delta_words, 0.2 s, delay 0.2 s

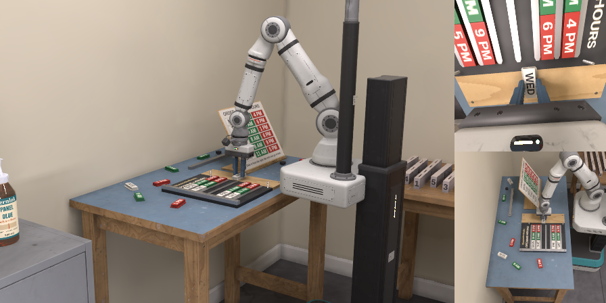R 50 631 2229, 0 100 0, -83 0 56, 23. Base. Camera 669, 0 24 97, 100 0 0

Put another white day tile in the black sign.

R left 5 down 8 near 8 tipaway 0 close 23 B500500500
